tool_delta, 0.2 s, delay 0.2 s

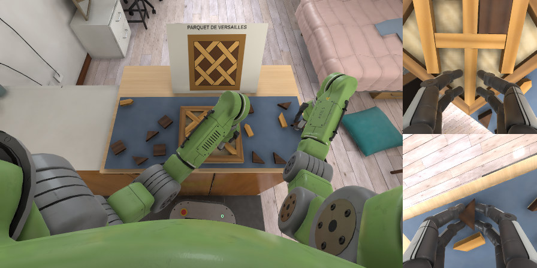R 435 719 390, -1 100 0, -34 0 -94, 16, tips 18 -16 147, 18 17 147, -18 16 147, -18 -17 147. L 90 695 301, 0 100 0, 71 0 71, 25, tips 18 20 147, 18 -21 147, -18 -20 147, -18 20 146. Base. Head 5 64. Camera 752, 0 90 43, 100 0 0

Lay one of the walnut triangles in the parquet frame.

R498501484500500500484t500510496i500486494m500485493r500514494 L541477483500500500534t500517500i500483499m500483500r500517500
